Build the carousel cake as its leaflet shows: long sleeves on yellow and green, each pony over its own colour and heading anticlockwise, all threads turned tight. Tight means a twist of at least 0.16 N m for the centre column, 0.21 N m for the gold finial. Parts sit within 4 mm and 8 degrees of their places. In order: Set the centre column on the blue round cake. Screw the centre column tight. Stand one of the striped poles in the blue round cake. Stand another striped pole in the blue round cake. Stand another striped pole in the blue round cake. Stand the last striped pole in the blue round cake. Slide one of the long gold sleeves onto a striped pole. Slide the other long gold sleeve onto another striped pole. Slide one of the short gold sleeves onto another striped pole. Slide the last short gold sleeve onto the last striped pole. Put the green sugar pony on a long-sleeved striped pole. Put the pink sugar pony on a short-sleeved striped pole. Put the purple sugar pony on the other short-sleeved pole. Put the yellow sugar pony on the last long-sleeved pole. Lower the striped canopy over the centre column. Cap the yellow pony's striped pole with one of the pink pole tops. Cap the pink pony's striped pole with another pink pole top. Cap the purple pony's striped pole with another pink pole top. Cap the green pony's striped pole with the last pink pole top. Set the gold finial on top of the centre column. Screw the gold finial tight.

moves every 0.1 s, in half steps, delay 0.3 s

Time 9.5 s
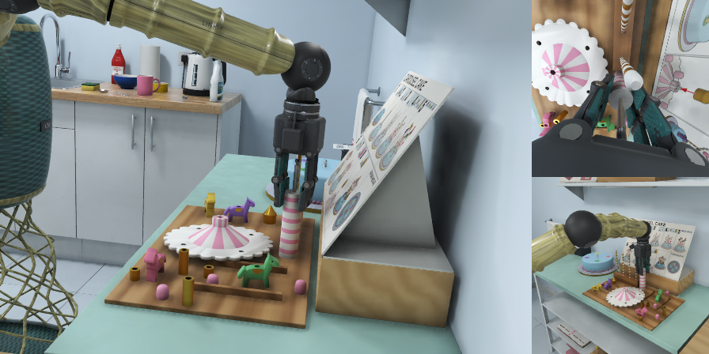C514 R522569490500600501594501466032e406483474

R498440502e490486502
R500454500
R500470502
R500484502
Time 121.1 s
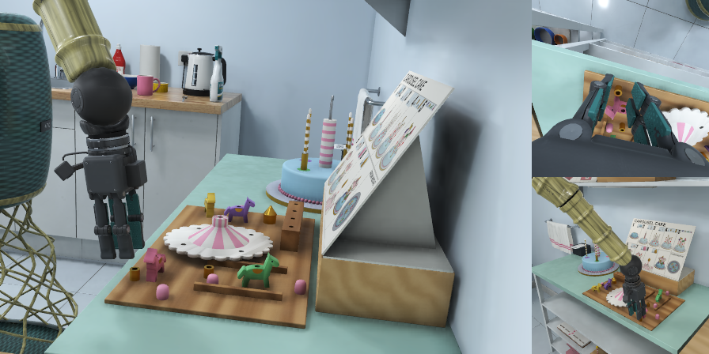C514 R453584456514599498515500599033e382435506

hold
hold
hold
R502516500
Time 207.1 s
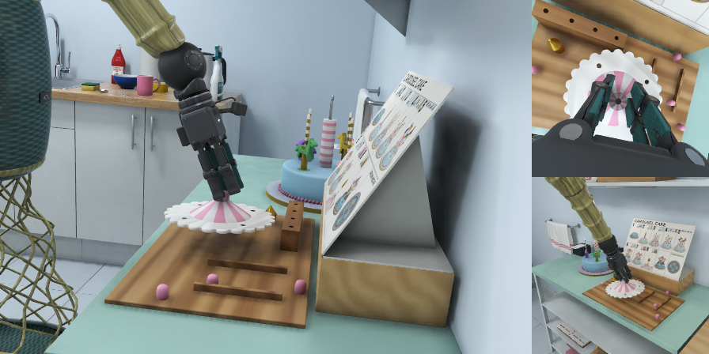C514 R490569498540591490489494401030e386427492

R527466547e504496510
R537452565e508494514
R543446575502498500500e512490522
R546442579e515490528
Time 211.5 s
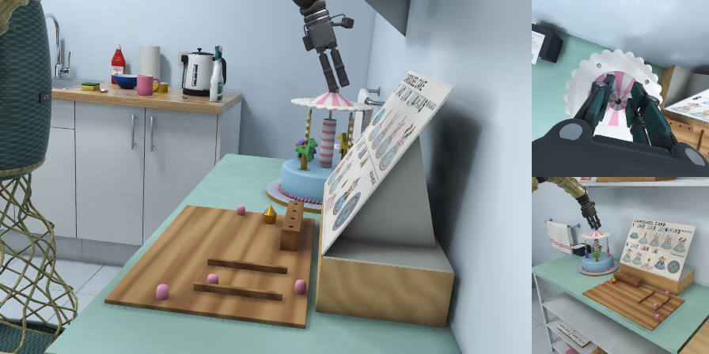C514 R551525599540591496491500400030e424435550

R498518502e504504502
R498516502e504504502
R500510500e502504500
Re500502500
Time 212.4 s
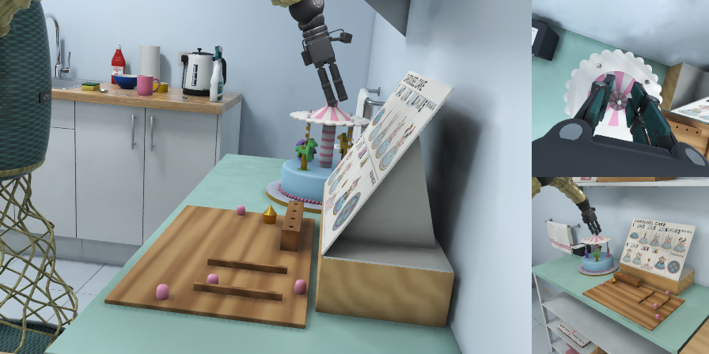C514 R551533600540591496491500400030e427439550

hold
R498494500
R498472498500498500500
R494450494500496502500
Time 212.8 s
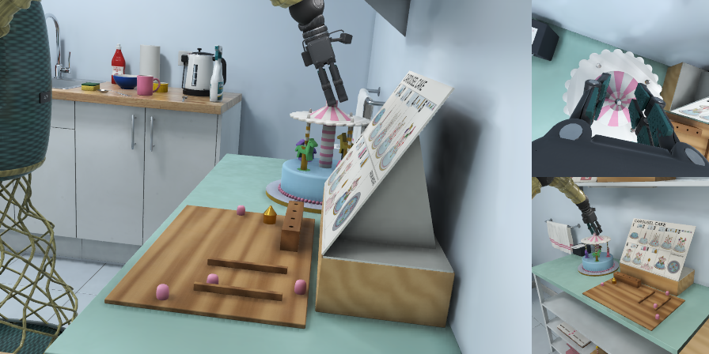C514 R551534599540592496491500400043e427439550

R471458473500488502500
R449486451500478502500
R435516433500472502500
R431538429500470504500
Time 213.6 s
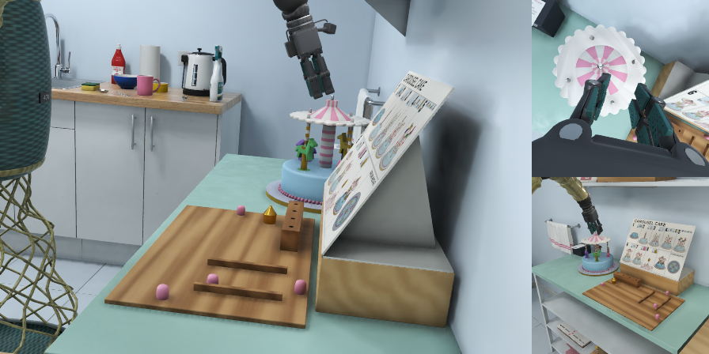C514 R537530586539592504511500401043e417432530

R443572443500474504500e480534416
R445580447498476504492e485538424
R449584447498478502500
R449584449500478502500
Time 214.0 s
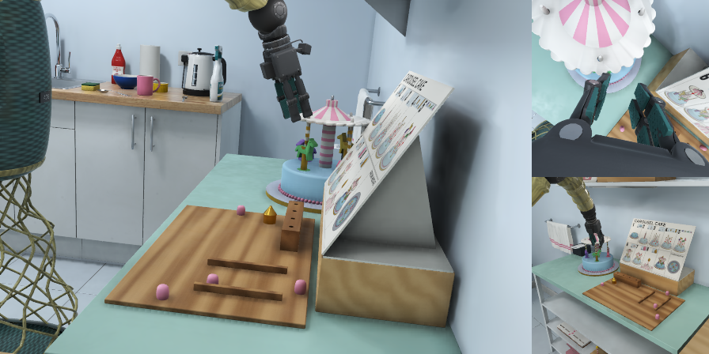C514 R523543572535593512532500405043e410436508

R449582449500478504500
R451582451498478504500e489548438
R455578455498480502500e489546444
R461564461500484502500e487540452
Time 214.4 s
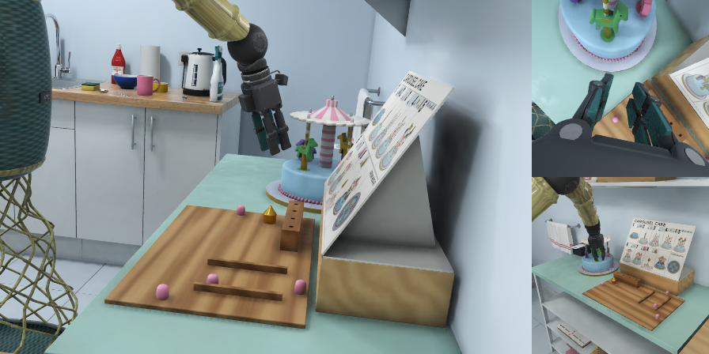C514 R511561560531593518549500413035e407445492

R469546473500488502500e491530466
R480530482498492500500e494520478
R490516492498496500500e498510490
hold
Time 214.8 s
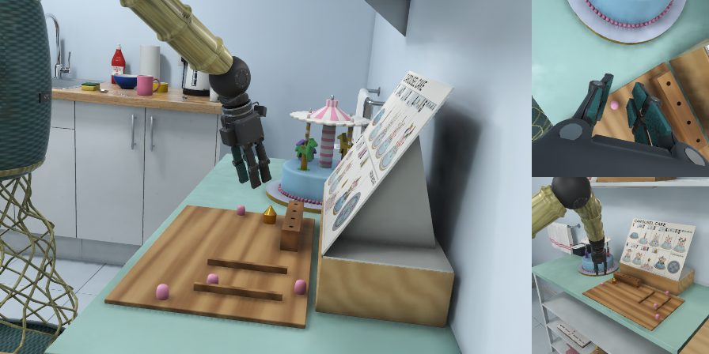C514 R502578550527594522561501421035e405455480

hold
hold
R500516502
R500532500
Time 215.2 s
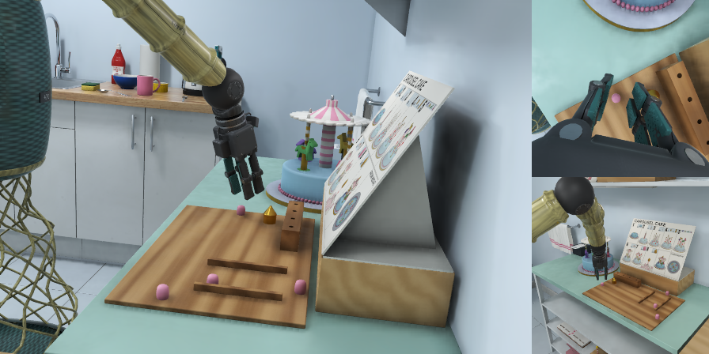C514 R499582547526594522564501423035e404458477

R500536500
R500530500
R498524502
R498518502
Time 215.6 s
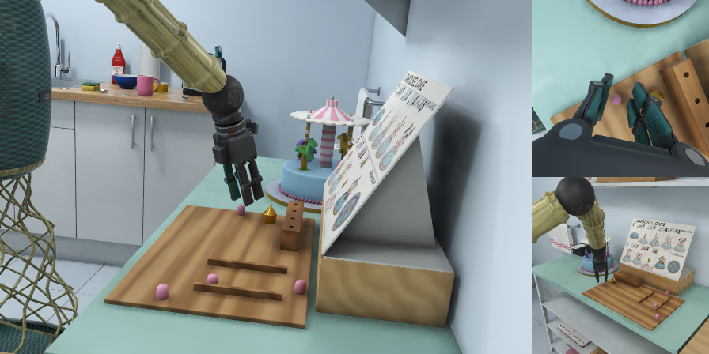C514 R499587547526594522564501423035e407459479

hold
R500502500
R498498500500500500465
hold
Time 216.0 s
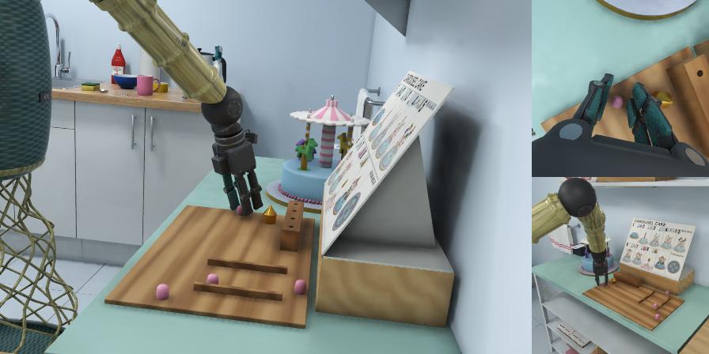C514 R499591547526594522564501423035e408460480

R500500502
hold
R500498502
R500482500
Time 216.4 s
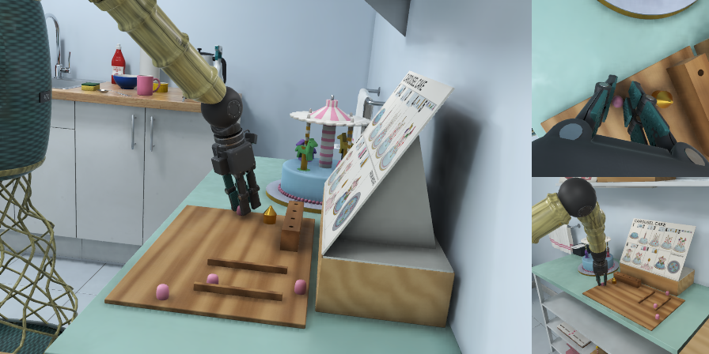C514 R499591547526594522564501423018e408460480

R500464500e482492488
R500456502e480490488
R500460502e482490490
R500468502
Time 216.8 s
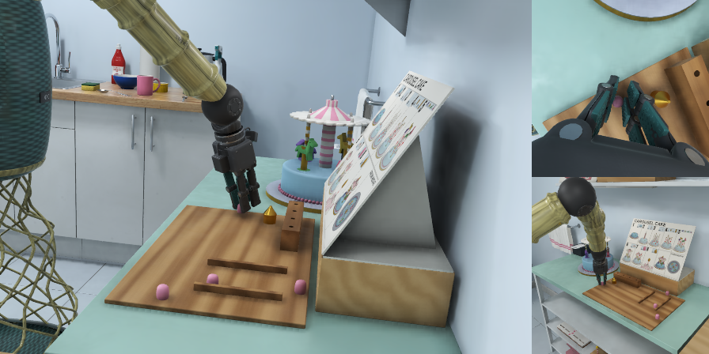C514 R499589547526594522564501423018e408460479

R500478500
R500488500
hold
hold
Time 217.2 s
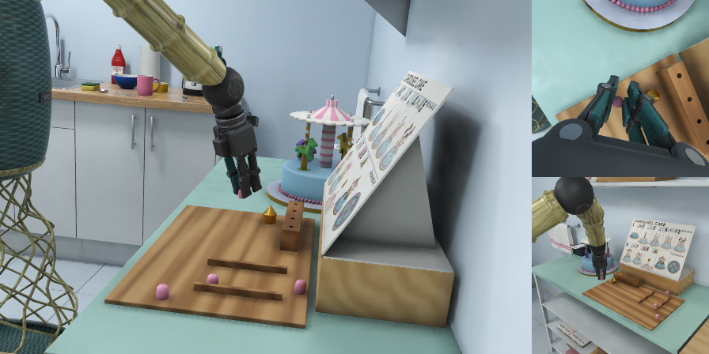C514 R499581547526594522564501423018e403457477

hold
R506480520
R515460540
R521442558
R525432568e515474538
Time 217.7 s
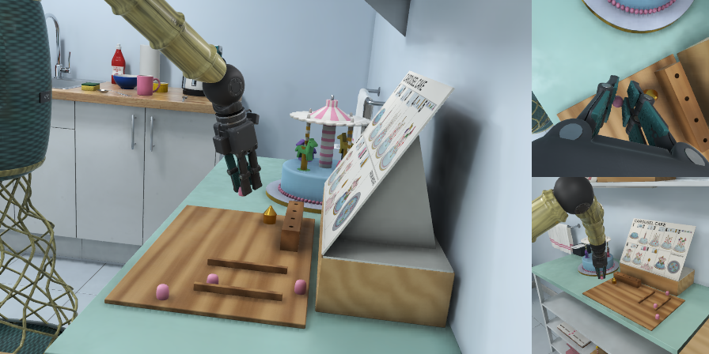C514 R499580547526594522564501423018e403457477

R527428569500498500500e515476538
R527428569e517476542
R527428569e517474544
R527428571e517476546
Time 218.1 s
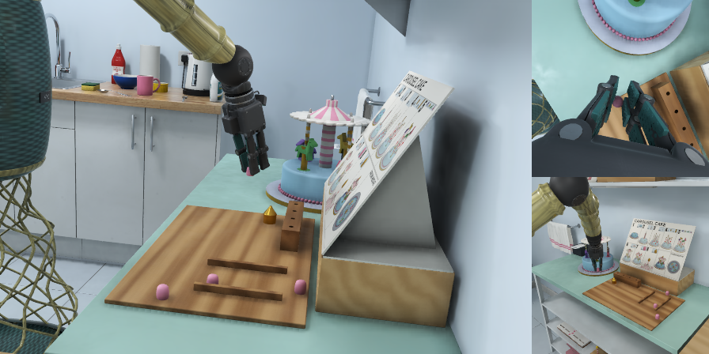C514 R503569558526594522564500423018e406451484

R527428573e517478548
R529432571e519480550
R531438575e523482556
R532450583500498500500e529486561
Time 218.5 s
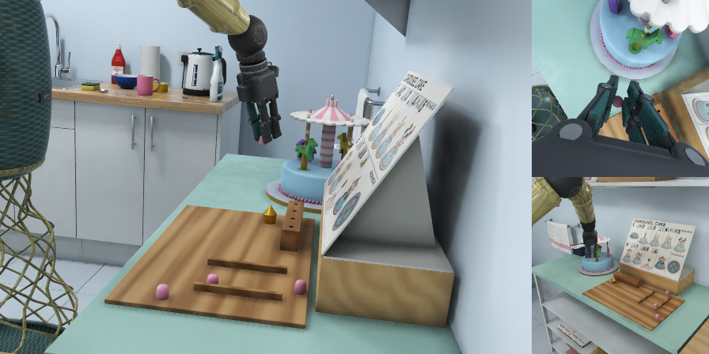C514 R509553574525594522565501424018e409446494

R534462591e535492567
R538474593
R538484595
R540490595
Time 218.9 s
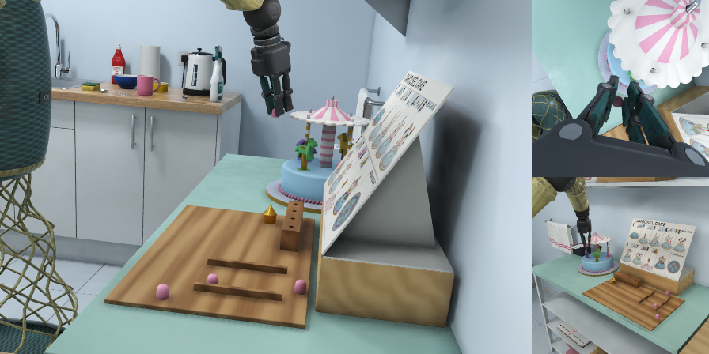C514 R516540590525594522565501424018e415442506

R548492591502498498500e545522573
R560494581e547534569
R575494563e549542569
R587494546e549550567
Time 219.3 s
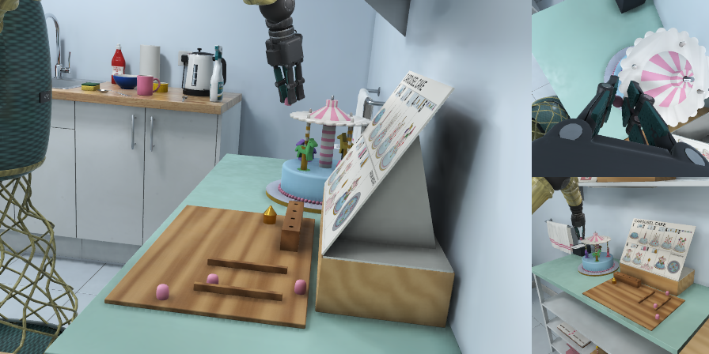C514 R526535614524594522566501425018e426444528

R597494526e549558559
R598494502500498498500
R589492468
R577492443
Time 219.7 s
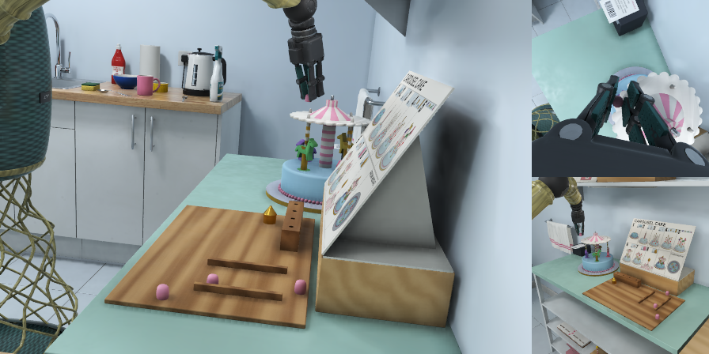C514 R540534626524594523566501425018e435451540

R559494437
R543500447
R523510468
R508518486
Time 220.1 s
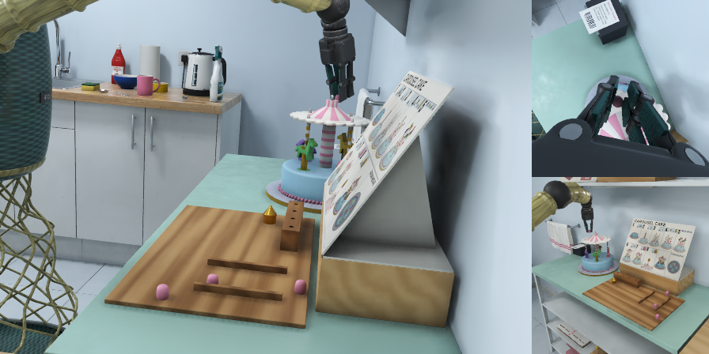C514 R561532619524594523567502426018e443465547

R502512496
hold
hold
R500504500
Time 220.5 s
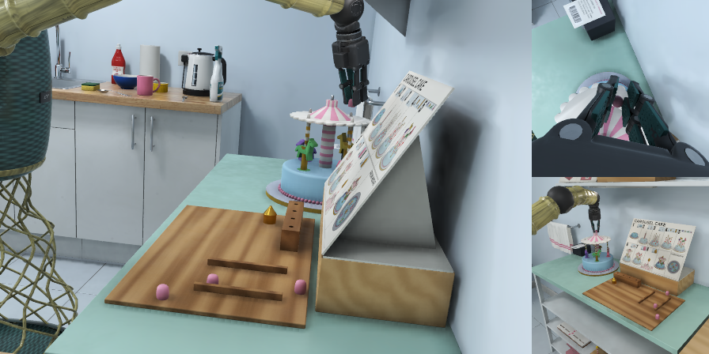C514 R566535613524594523567501426018e445468546

R500510500
R500512500502500502500
R500512500
R500512500500500500500
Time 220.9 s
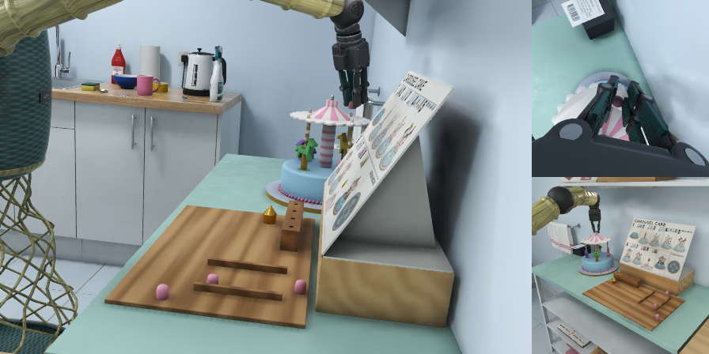C514 R566536613524594523567501426018e445468546

R498514500e504510494
R498514500
R500514500
hold
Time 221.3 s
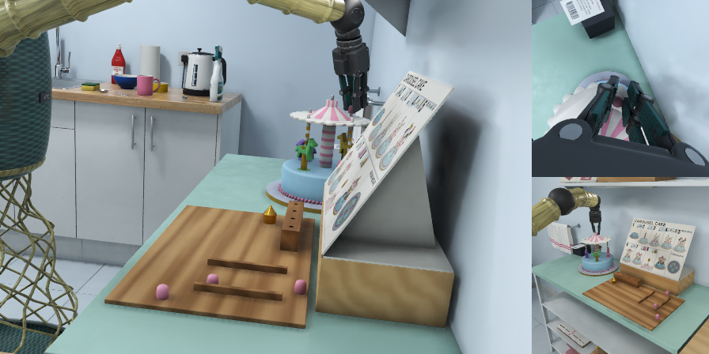C514 R566539613524594524567502426018e445470546

hold
hold
hold
R500500500500500500514
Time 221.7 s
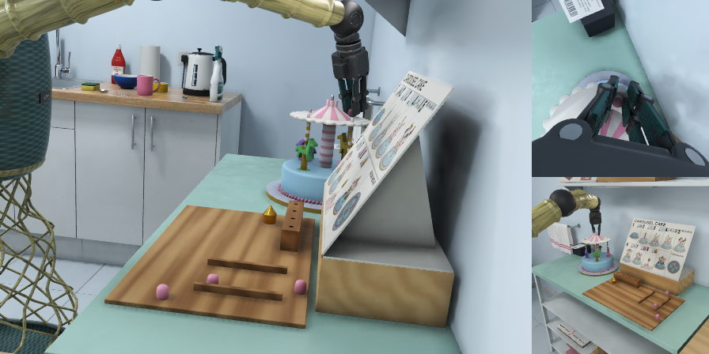C514 R566541613524594524567502426018e446471545

hold
hold
hold
R498494502
R496474504
